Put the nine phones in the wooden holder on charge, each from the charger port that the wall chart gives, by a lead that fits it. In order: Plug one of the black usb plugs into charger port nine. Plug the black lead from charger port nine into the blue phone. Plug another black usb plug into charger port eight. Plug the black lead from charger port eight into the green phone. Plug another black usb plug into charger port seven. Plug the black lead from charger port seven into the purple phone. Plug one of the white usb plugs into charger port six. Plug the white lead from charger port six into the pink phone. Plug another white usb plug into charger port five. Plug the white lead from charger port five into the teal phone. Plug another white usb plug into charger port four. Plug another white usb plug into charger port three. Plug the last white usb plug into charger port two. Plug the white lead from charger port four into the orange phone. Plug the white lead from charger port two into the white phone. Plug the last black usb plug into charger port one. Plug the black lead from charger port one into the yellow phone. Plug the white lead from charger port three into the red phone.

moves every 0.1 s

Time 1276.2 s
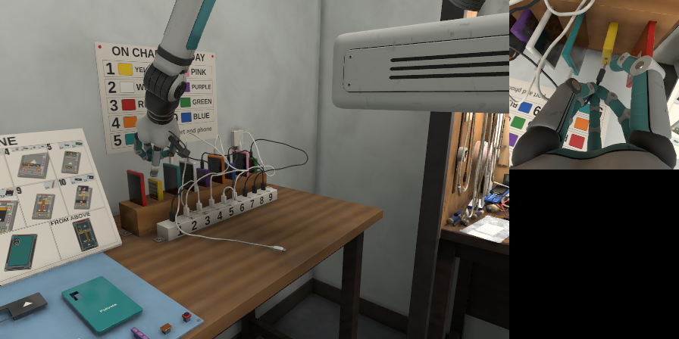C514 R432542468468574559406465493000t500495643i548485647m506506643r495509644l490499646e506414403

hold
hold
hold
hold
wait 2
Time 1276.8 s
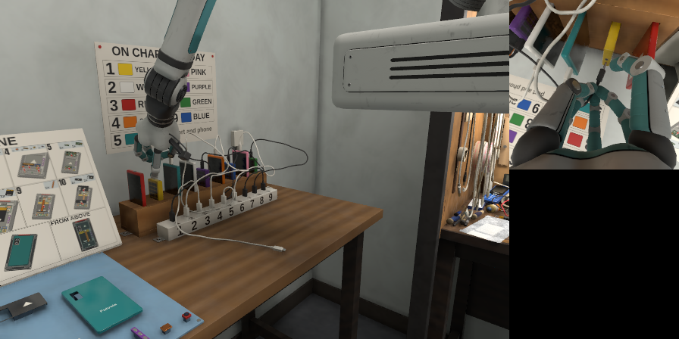C514 R432543468468573561407465492000t500495643i548485647m506506643r495509644l490499646e505414403

R502499501
R502500501
hold
R502501500
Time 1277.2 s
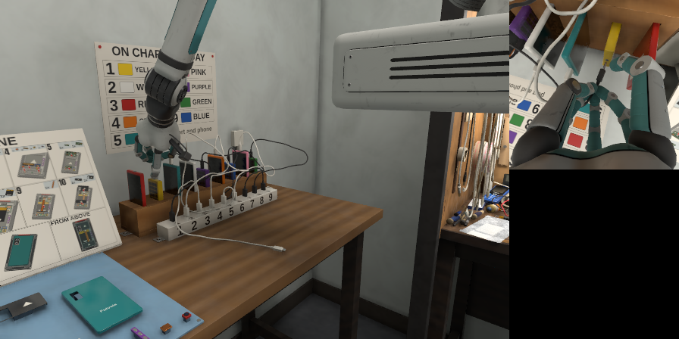C514 R432543469468573561407465492000t500495643i548485647m506506643r495509644l490499646e505415403

R502501500
R502502500
R502502499
R502502499
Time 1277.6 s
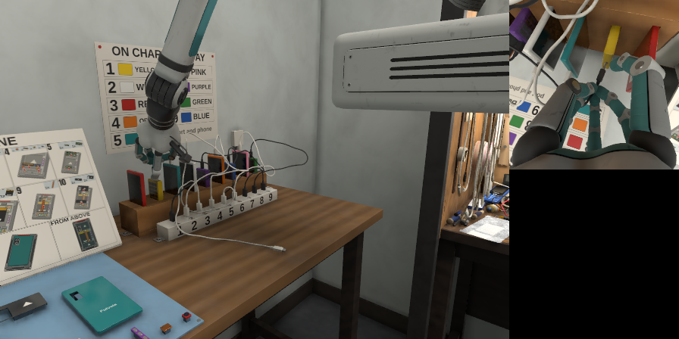C514 R432544468468573561407465492000t500495643i548485647m506506643r495509644l490499646e505415403

R502502497
R503503496
R503504495
R502505495
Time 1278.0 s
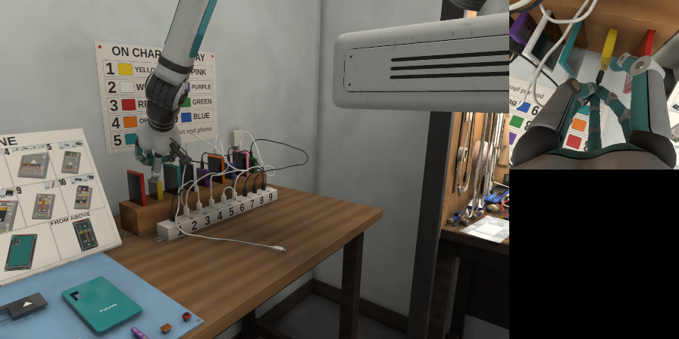C514 R432545467468572561407465492000t500496643i548485647m506507643r495509644l490499646e505416402

R503506495
R504506495
R506507498
R506506502
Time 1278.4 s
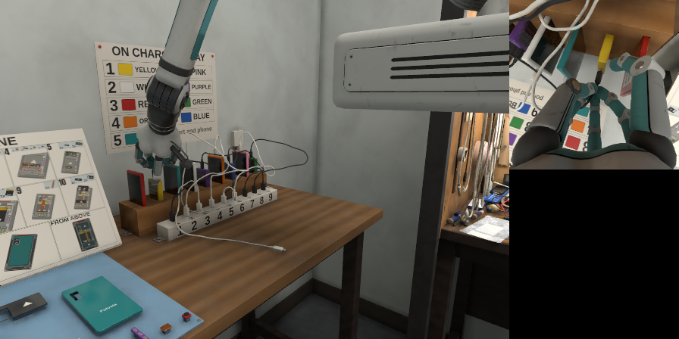C514 R433547466467572561407465492000t500496643i548485647m505507643r495510644l490500646e504416402

R503507504
R499508503
R499509499
R500510496
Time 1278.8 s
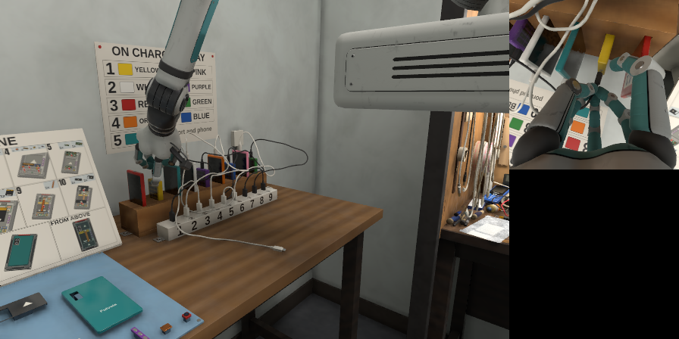C514 R432547466467572561407465492000t500497643i548485647m505507643r494510644l490500647e503417403

R503511498
R504512500
R504511501
R504510500
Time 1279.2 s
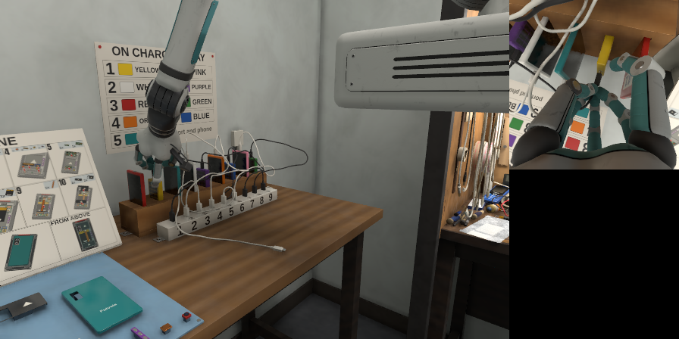C514 R432548466467572562407464491000t500497642i548485647m505508643r494510644l490500646e503418402

R504505500
R503500500
R502498501m493489491
R502498501
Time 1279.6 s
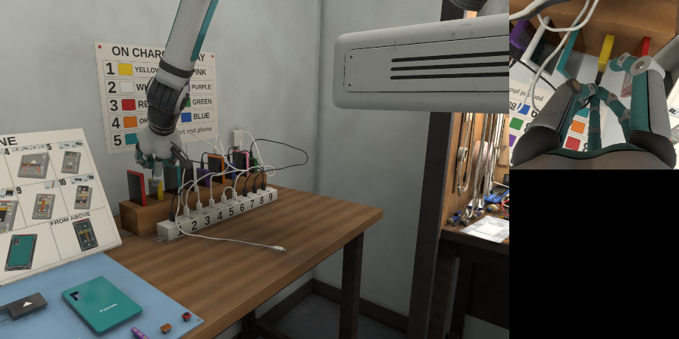C514 R433547466468572561407465492000t500497642i548485647m505507643r494510644l490500646e504417402

R502499500
hold
Rm493490492r507489492
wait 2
R502500501496502498500
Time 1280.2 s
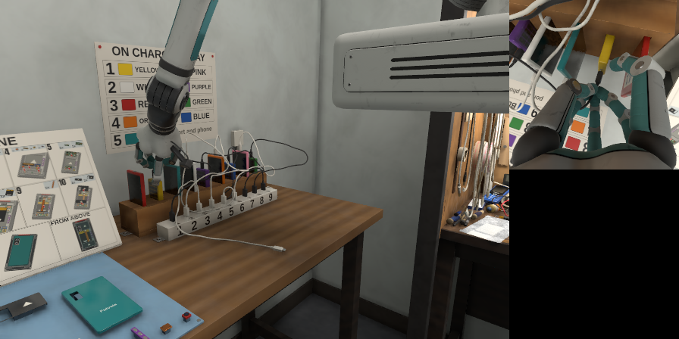C514 R433547466468573560406466492000t500497642i548485647m505507643r494510644l490500646e504416402

R501500501493504496500
R500500501492505496500
R500501501491505496500
R500502501491504496500
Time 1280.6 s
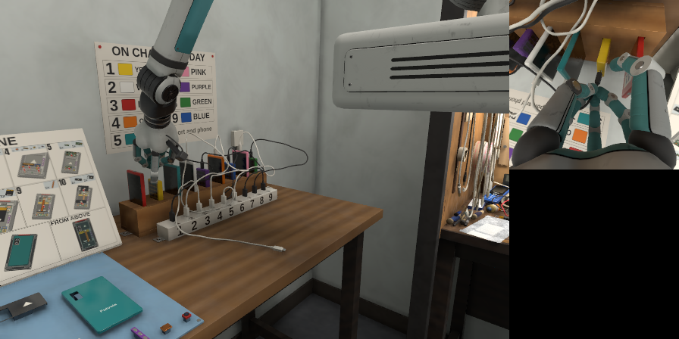C514 R433547466476582553404471503000t500497642i548485647m505507643r494510644l490500646e504416403

R500502501492504496500
R502504500494503497500
R503505500
R503506501m492490491r507488492
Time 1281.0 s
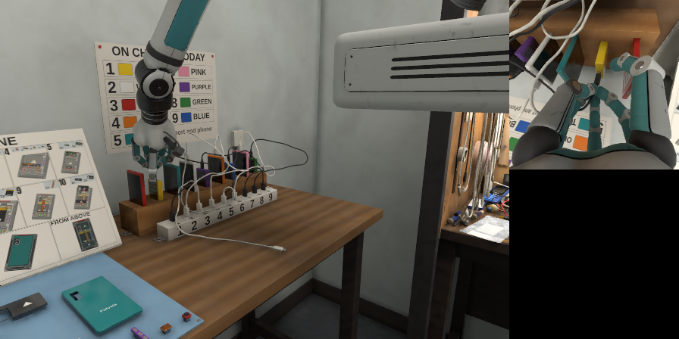C514 R433547466480585548404474508000t500497642i548485647m505507643r494511643l490500646e504417404

R502506502
R501507501
R500508500
R501506498
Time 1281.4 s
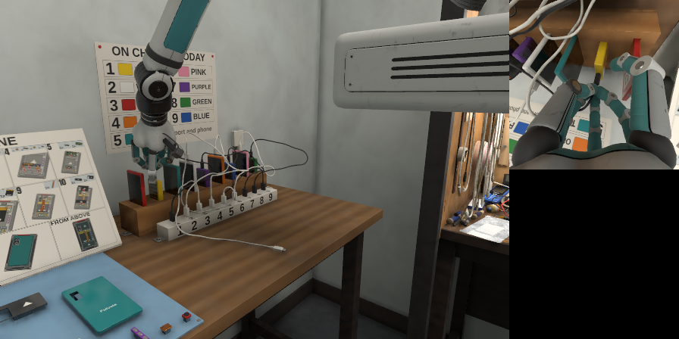C514 R432548466480585548404474508000t500497642i548485647m505506642r494511643l490500646e504418404

R503506498
R503507500
R503508501
R503508501
R503509501
hold
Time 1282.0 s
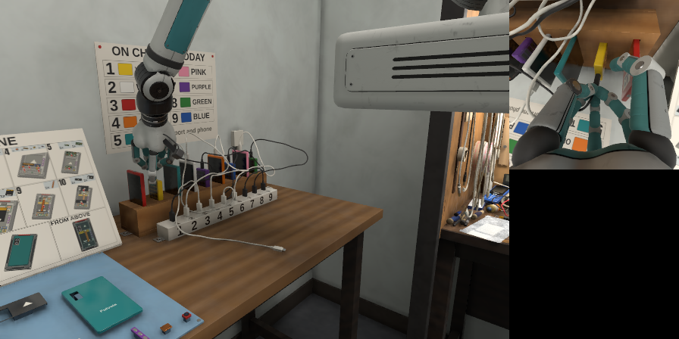C514 R432548466480585549404473507000t500497642i548485647m505506642r494511643l490500646e504418404

hold
R502505501
R502501501
R503499501
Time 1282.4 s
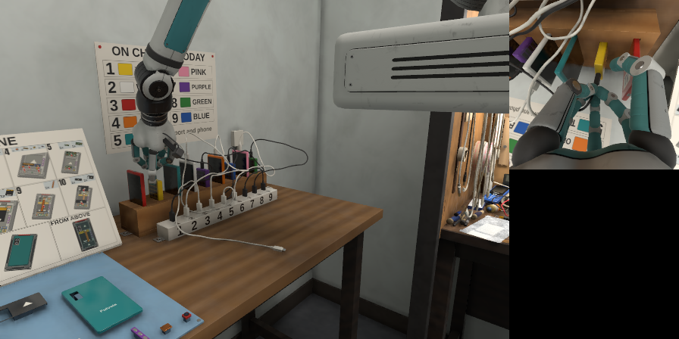C514 R432548466480585548404474508000t500497642i548485647m506506642r494511643l490500646e504418404

R503498500
R502498500
hold
hold
Rt500491499m503506500r493507503l495495501
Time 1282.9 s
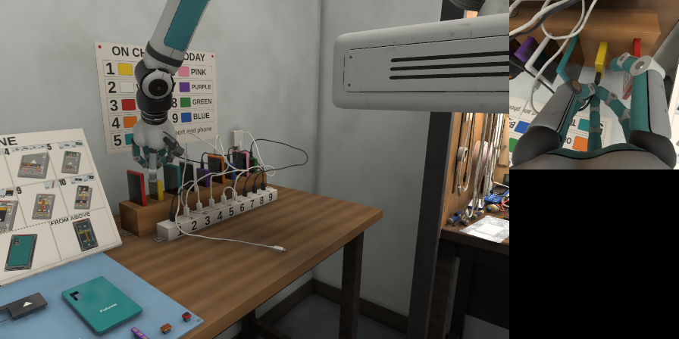C514 R432547466481586548404474508000t500497642i548485647m506506642r494511643l490500647e504417404

hold
Rl494496501
Rt500486503m505508503r496505502l494497500
Rt500484504m506508503l494498500
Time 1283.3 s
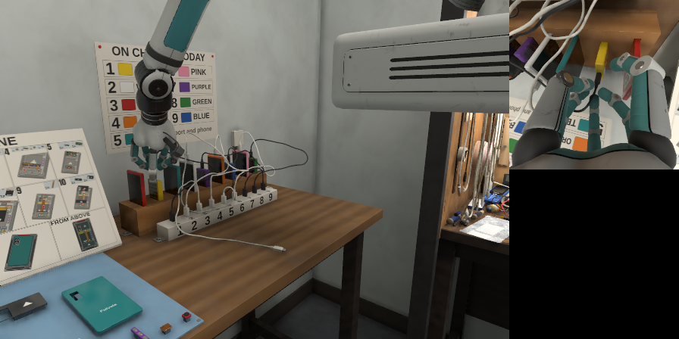C514 R432548466481586548404474508020t500484643i548485647m510513642r488517646l484495647e504417404

Rt500484504m506508503l494498500
Rt500483503m506508503
Rm506509502
Rm506509502
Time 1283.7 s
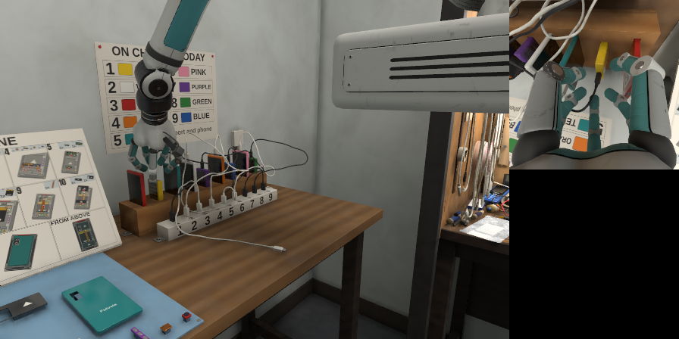C514 R432547466481586548404474508041t500465647i548485647m517523646r487518646l479493647e504417404

Rm505507501
hold
hold
R505493496
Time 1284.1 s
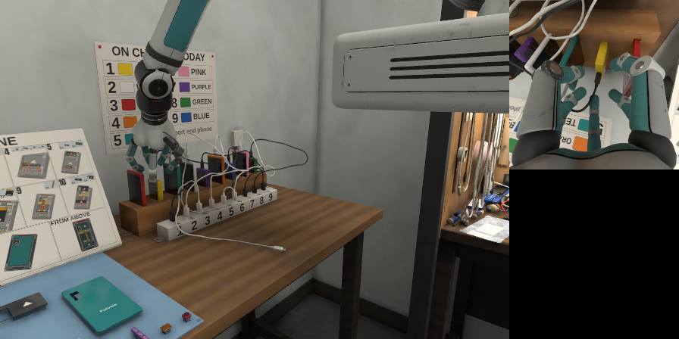C514 R433547466481586548404474508046t500463647i548485647m520528646r487518646l479493647e504417404

R509485491
R514475486
R517470484
R520470484498500498500
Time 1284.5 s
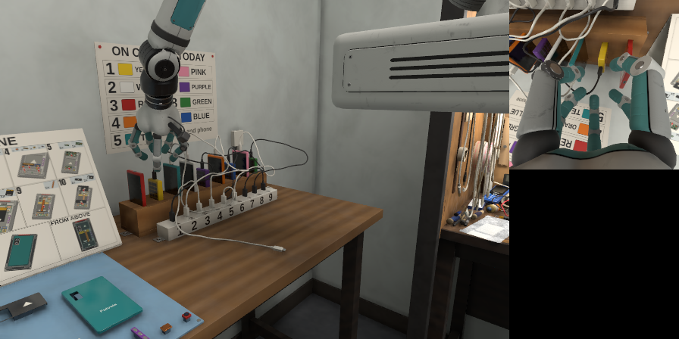C514 R438537460481586548404474507046t500463647i548485647m520528647r487518646l479493647e509407400

R521474486496501495500
R520477488493501493500
R519481489490501493500
R519482490487501494500
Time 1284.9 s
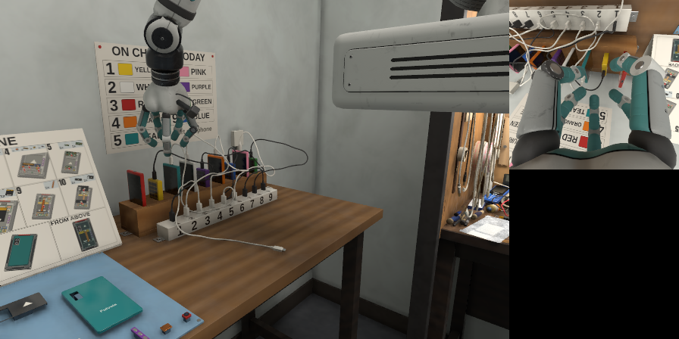C514 R446528454489592538402483511046t500463647i548485647m520528647r487518646l479493647e516398397

R519483490485500495500
R516485491486500497500
R512489493489500499500
R507494497493499500500
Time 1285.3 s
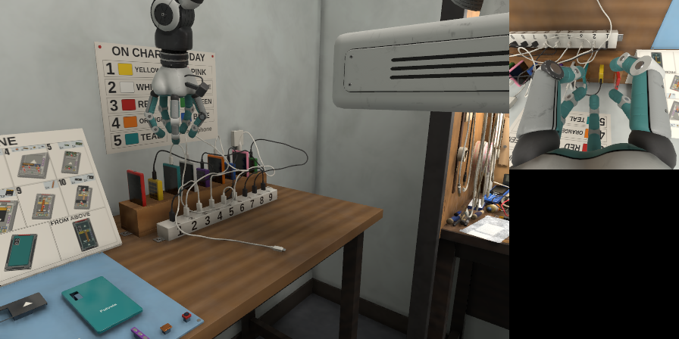C514 R452523450492597522402489513046t500463647i548485647m521528647r487518646l479493647e522393398

hold
R501499500
hold
hold
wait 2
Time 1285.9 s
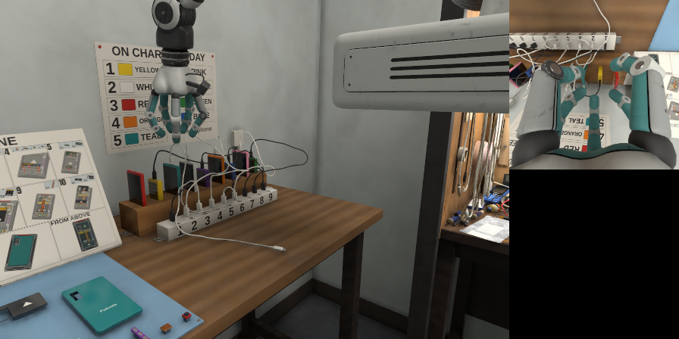C514 R452522450492598520401489513046t500463647i548485647m520528647r487518646l479493647e522393398

R517499494499492498500t500496496i553483491m503505496r502497486l439480501
R532499487498484495500t500500492i565479482m501502492l408470482
R543498482497478494500t500504488m499499488
R548499480497475494500t500508489m496494489
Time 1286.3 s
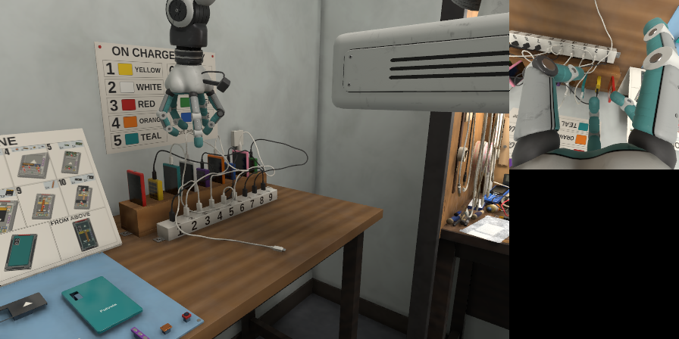C514 R463522445493598516400495493044t500464639i605466636m521529639r490514633l403468642e528388396

R550500479496474495500t500510493m495492493
R550500479496475495500m494491497
R550499479497475495500t500505499m494491499
R550500479497475496500t500505500m496494500
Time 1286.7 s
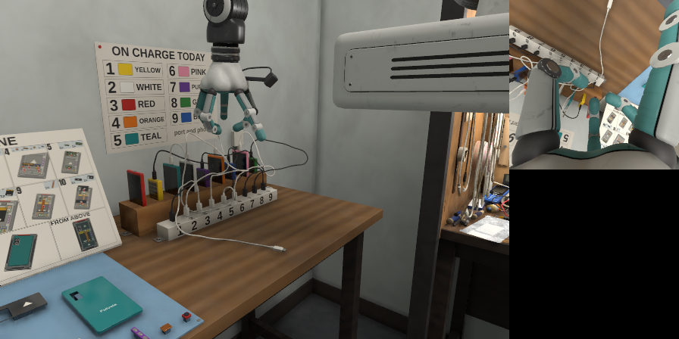C514 R484523436495599510410500456030t500473632i613464629m515520633r489515632l388463630e539381392

R549503479496476496500t500506500m497496500
R546509481495477496500m497497500
R535525485495480496500t500505500
R522542491495484496500t500501499i500500501m499499499r501498499
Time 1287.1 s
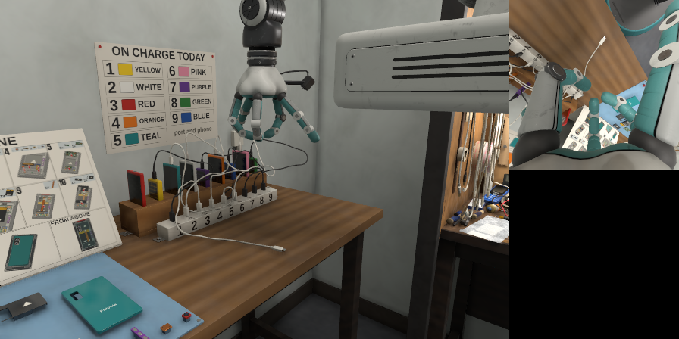C514 R502528427498600502430500429023t500479633i613464629m511515633r489515632l387463629e544379391

R510553497496491497500t500505497i496501504m497496497r503496497l502501502
R503556500t500500499i499500500m500499500r499500500l500500499
R501557499t500503499i499500501m499498499r501499499l501500501
R501554499501500501500t500499502i502499498m501501502r499502502l499500498
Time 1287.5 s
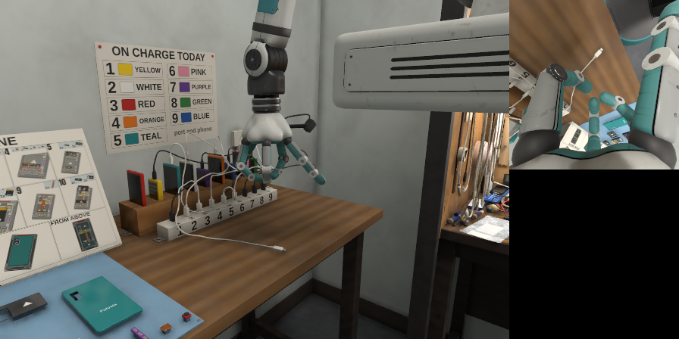C514 R504552426501600498436499424018t500482631i610464632m510513631r490513631l389464630e529393406

R502545499t500500501m499500500r501500500l499500499
R502533500502500501500t500499501m501501501r499501501
R501518500t500500501
Rl498499498
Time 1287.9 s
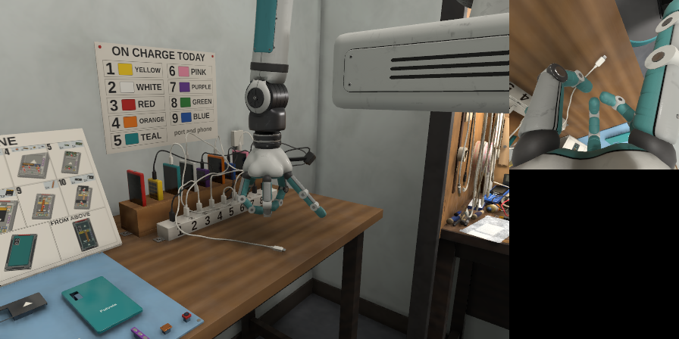C514 R504567426501600500436500423019t500482632i613463629m510514632r490514632l391465633e520404412

R502499500500500501500
hold
Rl496499496
hold
hold
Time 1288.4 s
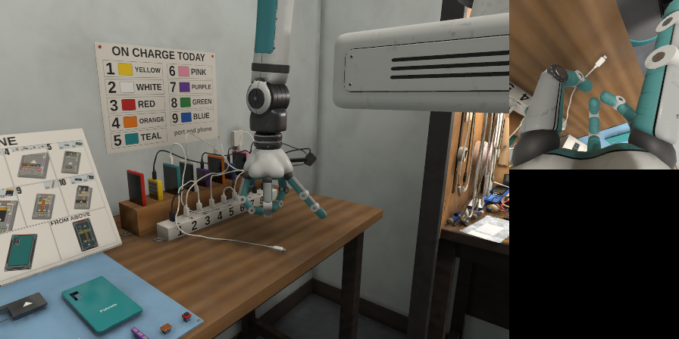C514 R504567426500600500436500423020t500482633i613463629m511514632r490514632l391465633e520404413

R501510501500502500500
R502521502500503500500
R503526502500503500500
R502526502500503500500
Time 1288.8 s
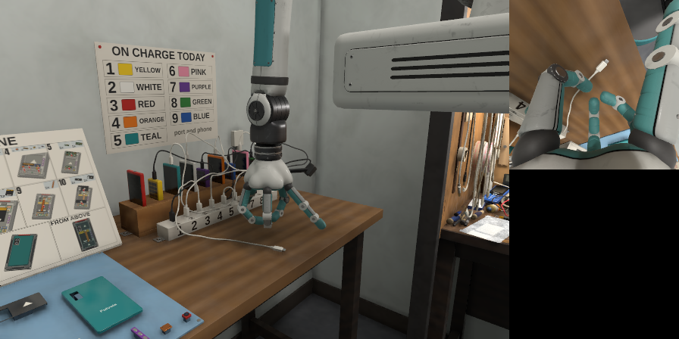C514 R505574427500600500433500426020t500482633i613463629m511514632r490514632l391465633e517411416

R502525501
R502524500500501501500
R501520500
R501516500
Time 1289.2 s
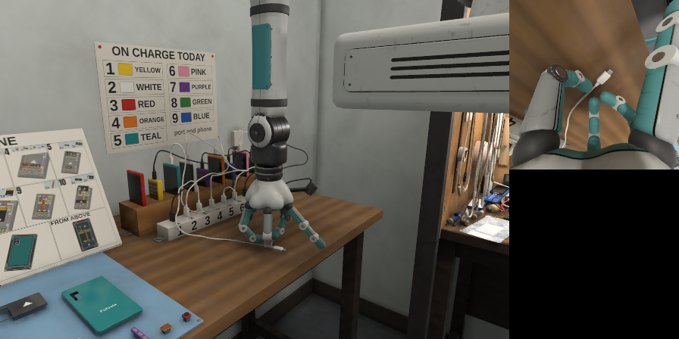C514 R505585427500600500432500427020t500482633i613463629m511514632r490514632l391465633e513421420

R501511500500500500500
R501508499
hold
Rl495498495
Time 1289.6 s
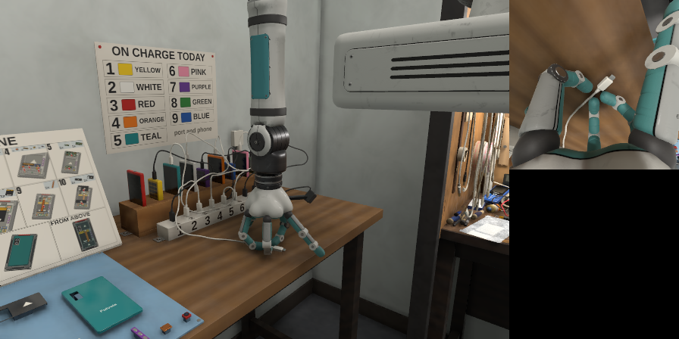C514 R505588427500600500432500427019t500482632i613463629m511514632r490514632l391465633e512424421

Rl494498494
Rl496498496
Rt500501500m499499500r501499500
Rt500505500m497497500r503497500l499499499
hold
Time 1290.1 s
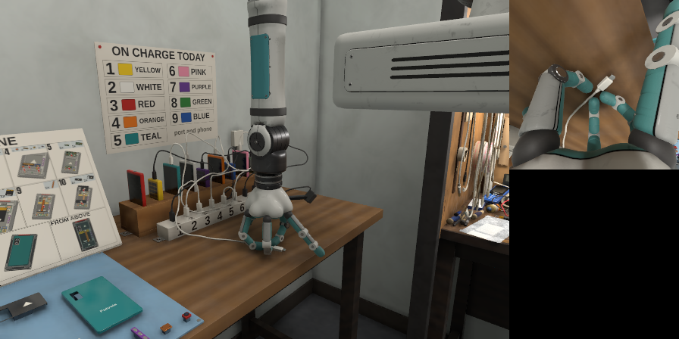C514 R505588427500600500432500427017t500484632i613463629m510513632r490513632l388463630e512424421

Rt500504500m497497500r503497500
Rt500504501m497497501r502496501l499500499
Rt500504501m498496501r502496501
Rt500504500m497496500r502496500
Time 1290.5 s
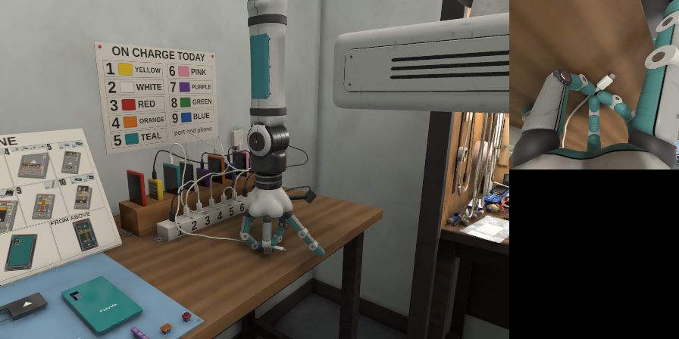C514 R505588427500600500432500427007t500490633i613463629m507509633r493509633l388463630e512424421

Rt500505500m497496500r503496500
Rt500505500m496496501r504496501
Rt500505500m498499500r505496501
Rt500504497m497497497r504497497
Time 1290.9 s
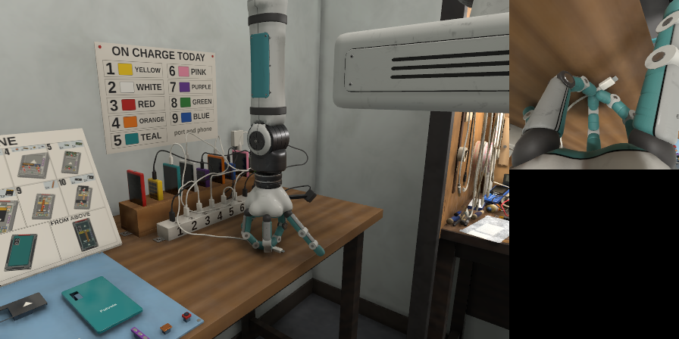C514 R505588427500600500432500427002t500492635i613463629m506507635r493507635l389464631e512424421

Rt500506495i498501502m496495495r505496495l500501500
Rl501501501
R502502500i497501503
hold
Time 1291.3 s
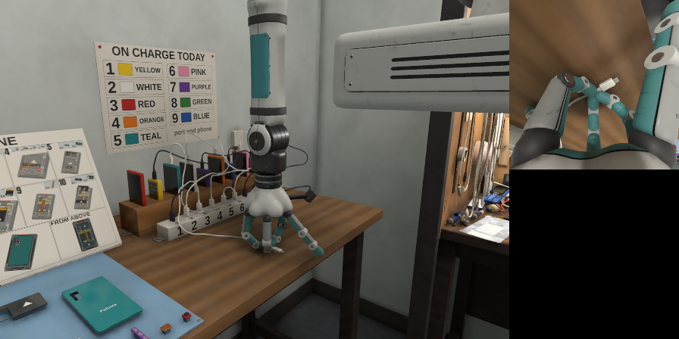C514 R505588427500600500432500427001t500493633i611464631m505507633r494507634l392465633e512424421

hold
hold
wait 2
R502495500
R502487500
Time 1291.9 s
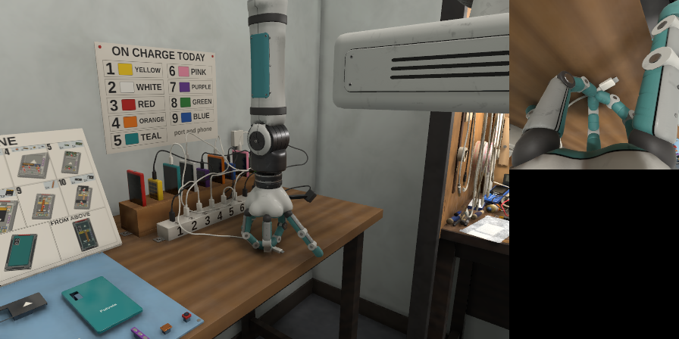C514 R505588427500600500432500427001t500493634i610464632m505507633r493507634l392465634e512423420

R501477500l499499499
R501469500i499500501
R501465500l500499500
R502467500i498501502l501500500
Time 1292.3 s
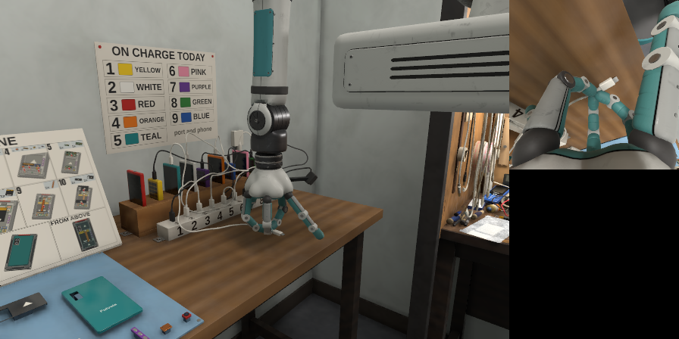C514 R505576427500600500432500427001t500493634i609464633m505507633r493507634l392465633e517412417

R502480500
R501493500
Rl503501502
hold
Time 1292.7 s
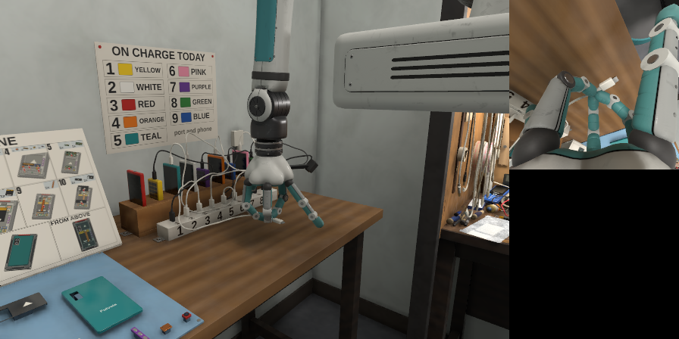C514 R505571427500600500432500427001t500493634i607465634m505507633r493507634l393465634e519408415

hold
Rl502501502
hold
hold
Rl501501501
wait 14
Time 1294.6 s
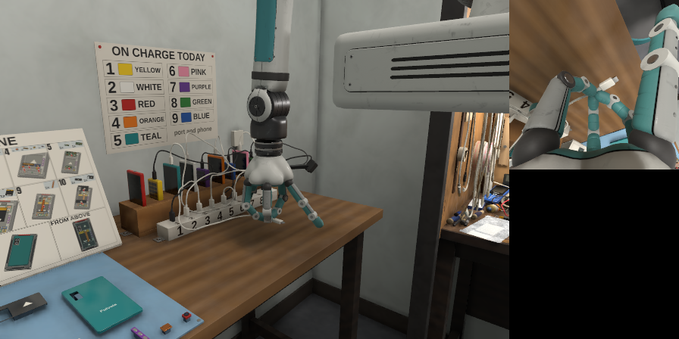C514 R505571427500600500432500427001t500493634i607465634m505507633r493507634l397467637e519408415

Ri501500499r500502504l507502504
Ri491503507r495509507l509503505
Ri494502505l514504508
Ri496501503m497496497r494509506l515504507
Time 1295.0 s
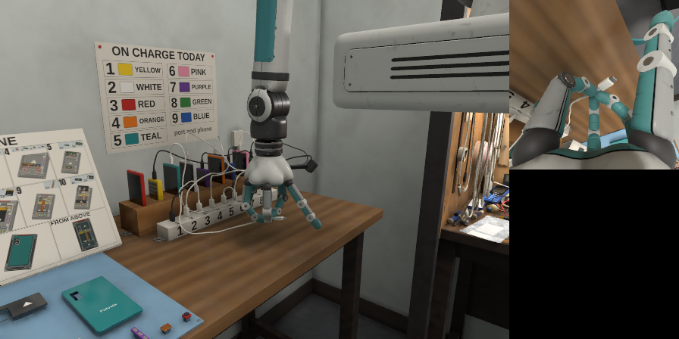C514 R505571427500600500432500427004t500493634i602467639m505507633r491513639l405469642e519408415

Rr496506504l515505507
Rr497504504l515505506
Rr498503503l515505505
Rr498503503l515505504
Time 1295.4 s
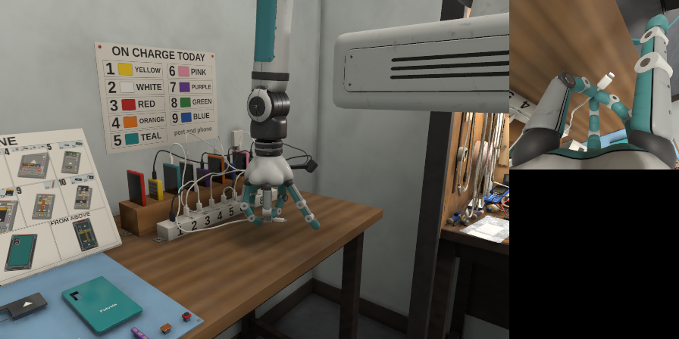C514 R505571427500600500432500427009t500493634i600468640m504507633r486519644l423475650e519408415

Rt500504497r498502503l516505503
Rl516505502
hold
hold
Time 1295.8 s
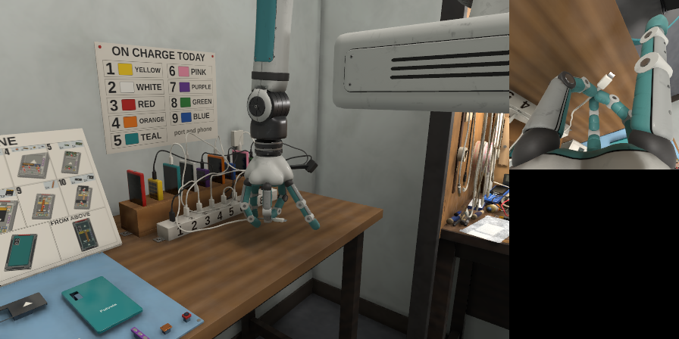C514 R505571427500600500432500427011t500493634i600468640m504507633r484521647l441481653e519408415

Rr504495500l512504501
Rl511504501
Rr504495500l511504501
Rr504495500l511504500
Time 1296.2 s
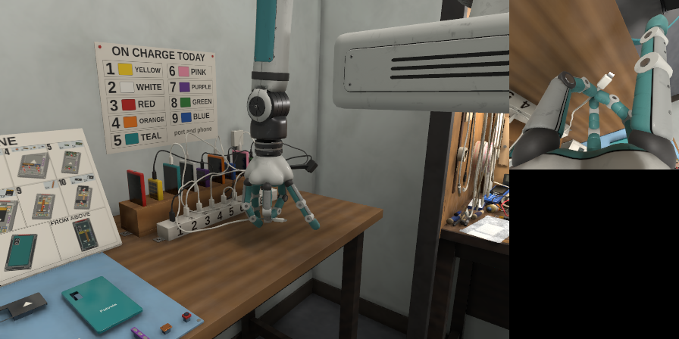C514 R505571427500600500432500427008t500493634i600468640m504507633r488517647l452484654e519408415

Rr504495500l511503500
Rr504495500l511503499
Rr504495500l511503499
hold
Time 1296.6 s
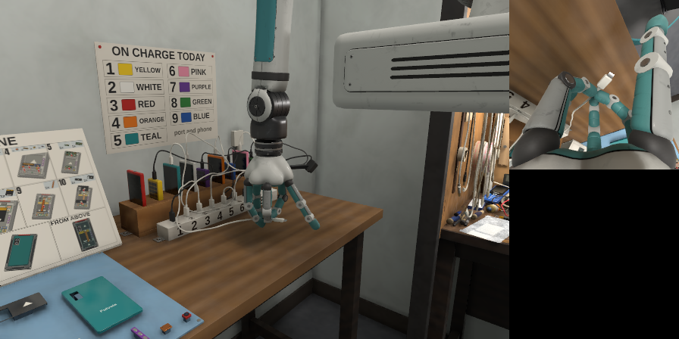C514 R505571427500600500432500427003t500493634i600468640m504507633r492512648l464488653e519408415

hold
hold
hold
Rr501498499l510503498
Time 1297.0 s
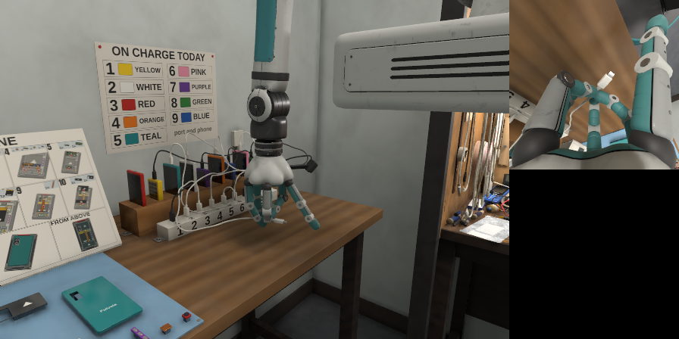C514 R505571427500600500432500427001t500495633i600468640m504507633r493510648l468489653e519408415

Rt500508502i500500499m506509506r500500499l515505495
Rm507510507l512504497
Rt500508501i486504508m507510507l511504497
Rt500496507i486504508m509510507l509503498
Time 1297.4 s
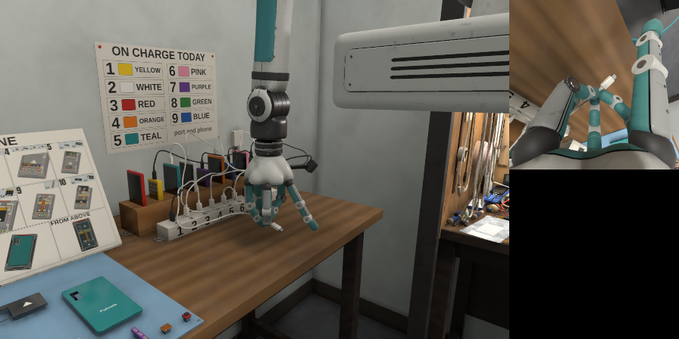C514 R505571427500600500432500427006t500501636i595469643m509515639r493512648l481494650e519408415

Rt500490509i486505507m503501503l509503497
Rt500487510i485505506m498493501
Rt500495502i485505505m497494501
Rt500498499i484505505m496495500
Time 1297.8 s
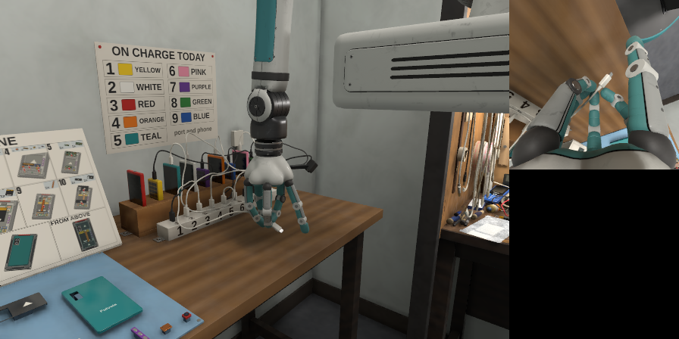C514 R505571427500600500432500427010t500492645i576475652m511514643r493511647l487495648e519408415

Rt500499499i484505504m496495500
Rt500500499i484505503m496495500
Rt500495504i484505502m496495500
Ri484505501m497496500
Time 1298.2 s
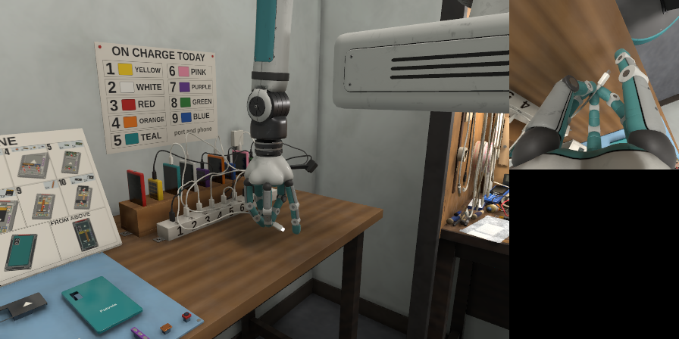C514 R505571427500600500432500427006t500492643i558481656m507510644r493510647l488496648e519408415

Ri484505500m496495500
Ri484505499m498498501
Ri484505499m501502503
Ri484505498
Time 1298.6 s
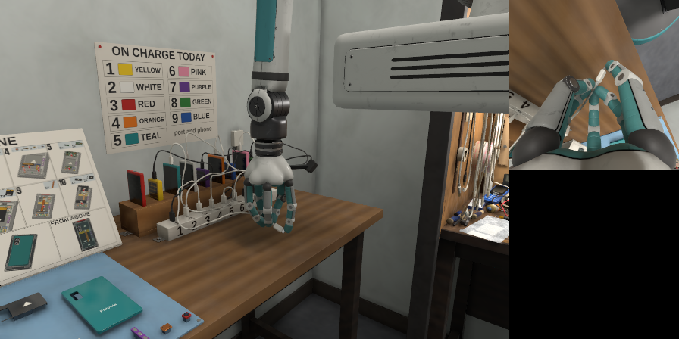C514 R505571427500600500432500427006t500489646i539487656m506507645r492510647l488496648e519408415

Ri484505497
Ri485505496
Ri485505495m500501500
Ri487504495
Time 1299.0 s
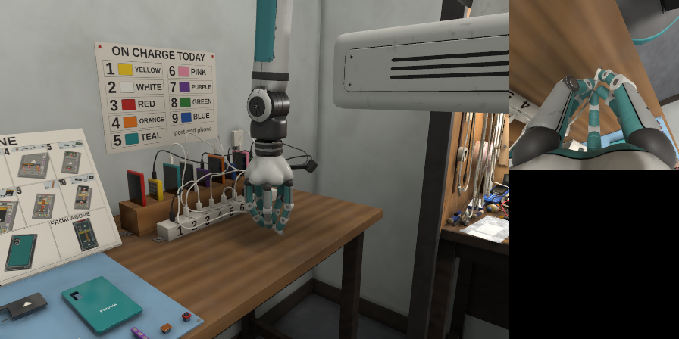C514 R505571427500600500432500427008t500489646i522493652m507509647r492511647l488496648e519408415

Ri489503495
Ri492503496
hold
Ri496501498
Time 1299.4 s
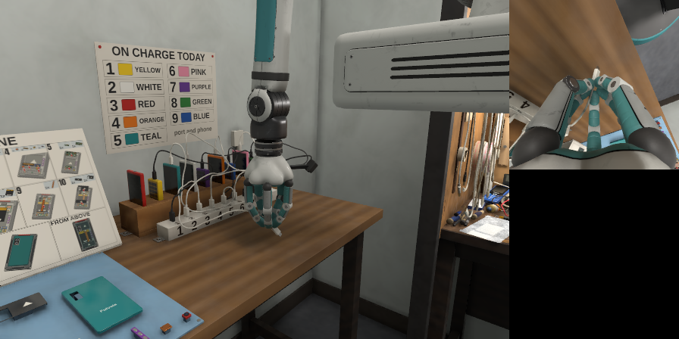C514 R505571427500600500432500427008t500489646i512496648m507510647r492511647l488496648e519408415

Ri497501498
hold
hold
hold
